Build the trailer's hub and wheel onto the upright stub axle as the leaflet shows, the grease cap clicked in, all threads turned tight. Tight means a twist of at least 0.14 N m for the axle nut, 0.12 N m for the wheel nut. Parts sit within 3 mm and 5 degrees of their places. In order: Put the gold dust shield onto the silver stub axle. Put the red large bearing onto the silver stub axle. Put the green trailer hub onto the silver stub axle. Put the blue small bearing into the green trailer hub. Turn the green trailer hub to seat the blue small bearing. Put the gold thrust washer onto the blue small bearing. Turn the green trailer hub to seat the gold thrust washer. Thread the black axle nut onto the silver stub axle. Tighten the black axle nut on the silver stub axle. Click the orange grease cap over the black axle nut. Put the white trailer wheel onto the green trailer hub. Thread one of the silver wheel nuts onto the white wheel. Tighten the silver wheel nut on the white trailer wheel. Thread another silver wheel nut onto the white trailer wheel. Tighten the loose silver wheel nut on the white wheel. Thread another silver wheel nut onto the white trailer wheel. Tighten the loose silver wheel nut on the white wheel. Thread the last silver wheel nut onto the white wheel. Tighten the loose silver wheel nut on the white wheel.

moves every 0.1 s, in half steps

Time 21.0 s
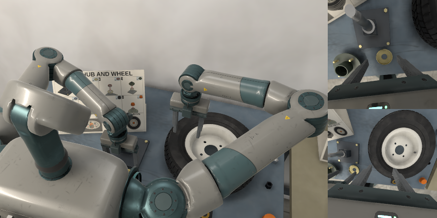C546 R519715423500600500595500470078e589636376 L457754411499600500597501476106e392664460

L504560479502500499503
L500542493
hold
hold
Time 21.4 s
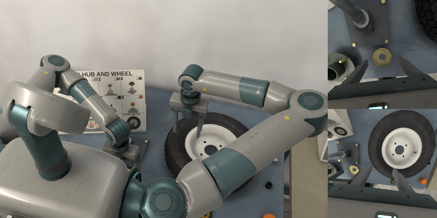C546 R519715423500600500595500470078e589636376 L457762409500600501597501476109e395670459

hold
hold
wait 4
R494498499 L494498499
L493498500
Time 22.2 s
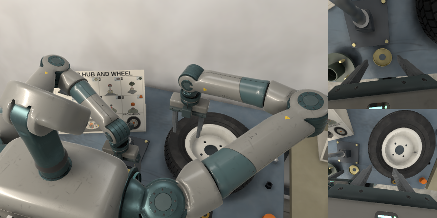C546 R519715423500600500595500470078e589636376 L457762409500600501597500476109e395671459

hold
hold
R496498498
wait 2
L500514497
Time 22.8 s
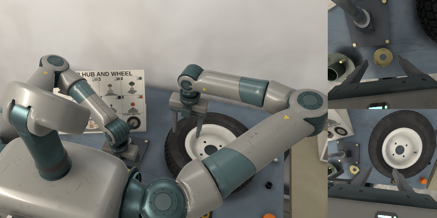C546 R519715423500600500595500470078e588636376 L457762409500600501597500476109e394670459

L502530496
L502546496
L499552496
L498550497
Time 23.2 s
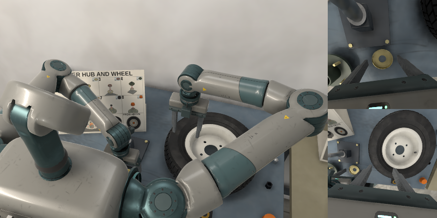C546 R519715423500600500595500470078e588636376 L457768409500600501597501476109e395675458

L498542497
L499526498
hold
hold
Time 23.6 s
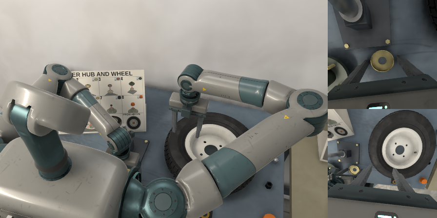C546 R519715423500600500595500470078e588636376 L457774408500600501597500476109e395680458

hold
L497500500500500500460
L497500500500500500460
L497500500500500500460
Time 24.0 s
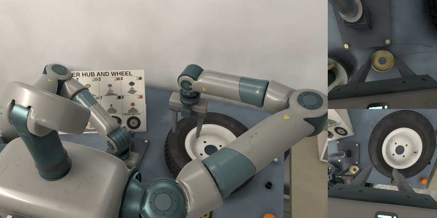C546 R519715423500600500595500470078e588636376 L457774408500600501597500476084e394680458

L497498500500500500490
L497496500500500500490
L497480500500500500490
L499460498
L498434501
